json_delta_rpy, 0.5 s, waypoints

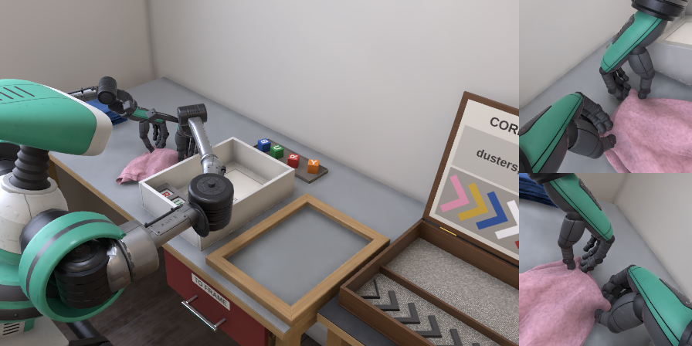R 608 177 27, -12 11 -99, 65 76 0, 16, tips 15 30 125, 21 62 126, 4 60 125, -12 60 122, -28 62 109. L 580 258 32, -3 -16 -99, -98 19 0, 10, tips 16 -33 124, 21 -58 126, 4 -57 125, -12 -61 121, -28 -62 109. Base. Camera -164 -936 873, 58 59 -56, 72 -69 2

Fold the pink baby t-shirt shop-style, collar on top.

{"right": {"position": {"x": 0.4, "y": 0.2, "z": -1.7}, "grip": 0.00, "thumb": {"thumb_x": -0.1, "thumb_y": 9.8, "thumb_z": -0.6}, "index": {"index_x": 0.2, "index_y": -11.6, "index_z": -0.3}, "middle": {"middle_x": -0.1, "middle_y": -10.1, "middle_z": -0.6}, "ring": {"ring_x": 0.0, "ring_y": -9.8, "ring_z": 0.1}, "little": {"little_x": -0.1, "little_y": -9.1, "little_z": 0.1}}, "left": {"position": {"x": 3.4, "y": -1.4, "z": -1.7}, "grip": 0.00, "thumb": {"thumb_x": -0.6, "thumb_y": -9.0, "thumb_z": -0.6}, "index": {"index_x": 0.1, "index_y": 11.7, "index_z": -1.5}, "middle": {"middle_x": -0.1, "middle_y": 10.2, "middle_z": -0.4}, "ring": {"ring_x": 0.0, "ring_y": 8.8, "ring_z": 0.1}, "little": {"little_x": -0.1, "little_y": 9.8, "little_z": 0.1}}, "base": {"forward": -0.1, "left": -0.2, "turn_left": 0.0}}
